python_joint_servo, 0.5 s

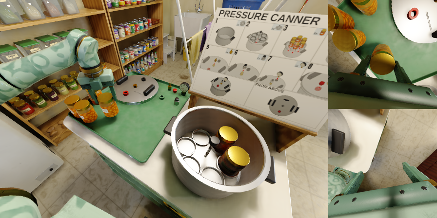R joints 132 85 -101 129 -121 128 -25, 366 -369 200, 0 1 -100, 42 -91 -1, 110. L joints 80 71 -59 107 -139 127 23, 469 400 130, 0 0 -100, 58 -82 -1, 63. Torso joints 239. Base. Head 21 46. Camera 185 28 474, 65 24 -72, 35 -94 0
right.servo_j([2.306, 1.483, -1.767, 2.253, -2.120, 2.228, -0.437])
right.gripper.move(0.110)
left.servo_j([1.403, 1.245, -1.036, 1.863, -2.426, 2.216, 0.407])
left.gripper.move(0.063)
torso.move(0.239)
base.move(0.000, 0.000, 0.000)
head.move(0.358, 0.799)

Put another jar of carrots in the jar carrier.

right.servo_j([2.309, 1.484, -1.765, 2.253, -2.121, 2.232, -0.440])
left.servo_j([1.868, 1.151, -1.267, 1.829, -2.408, 2.490, 0.347])
left.gripper.move(0.054)
torso.move(0.237)
